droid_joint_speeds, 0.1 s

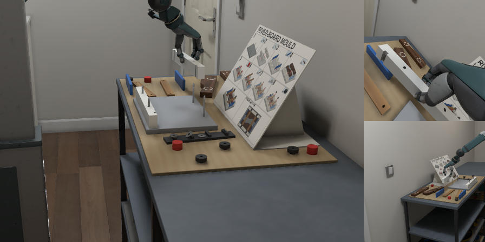R joints 76 34 90 18 4, 232 -627 1019, 5 1 -100, 18 -98 0, 19, tips 15 29 124, 20 64 125, 4 63 125. Torso joints 655. Base. Camera -1424 -160 1405, 91 -25 -34, -26 -97 2

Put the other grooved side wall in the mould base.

[0.00, 0.00, 0.00, 0.00, 0.00, 0.95, 0.000, 0.000, 0.000, 0.000, 0.000, 0.000, 0.000, 0.000, 0.000, 0.000, -0.243, 0.001, -0.05]
